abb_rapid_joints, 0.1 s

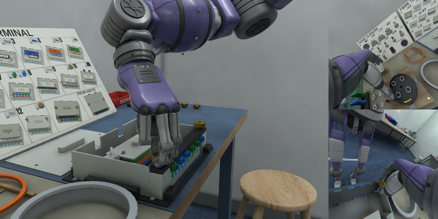R joints 64 18 -74 85 89 -81 -80, 335 37 70, 0 0 -100, -75 66 0, 16, tips 15 31 124, 23 61 125, 7 62 126, -10 40 60. L joints 64 91 -57 125 62 -54 43, 412 353 255, 0 0 -100, -100 0 0, 96, tips 15 12 123, 21 -106 124, 4 -106 125, -13 -107 122. Torso joints 510. Base. Camera 156 400 245, 41 -88 -25, -91 -42 -1
T_ROB_R: MoveAbsJ [64.0,18.2,-73.7,85.0,88.5,-80.6,-80.1], vmax, fine, tool0;
T_ROB_R: g_MoveTo 15.6;
T_ROB_R: Set_thumb [15.3,30.7,124.2];
T_ROB_R: Set_index [23.5,60.7,125.3];
T_ROB_R: Set_middle [6.6,61.9,125.5];
T_ROB_R: Set_ring [-9.8,40.1,59.7];
T_ROB_L: MoveAbsJ [64.2,90.9,-57.1,124.8,61.8,-54.5,43.4], vmax, fine, tool0;
T_ROB_L: g_MoveTo 96.0;
T_ROB_L: Set_thumb [15.0,12.0,123.1];
T_ROB_L: Set_index [21.1,-105.7,124.2];
T_ROB_L: Set_middle [3.9,-106.2,125.3];
T_ROB_L: Set_ring [-12.6,-106.9,121.5];
Set_torso [510.2];
Set_base [0.0,0.0,0.0];

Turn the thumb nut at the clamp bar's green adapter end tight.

T_ROB_R: MoveAbsJ [57.6,26.2,-70.2,98.0,77.2,-66.4,-51.2], vmax, fine, tool0;
T_ROB_R: g_MoveTo 1.1;
T_ROB_R: Set_thumb [15.8,40.6,121.7];
T_ROB_R: Set_index [22.7,57.8,124.7];
T_ROB_R: Set_middle [5.6,55.9,123.5];
T_ROB_R: Set_ring [-9.8,41.1,56.7];
Set_base [0.0,-0.2,0.0];
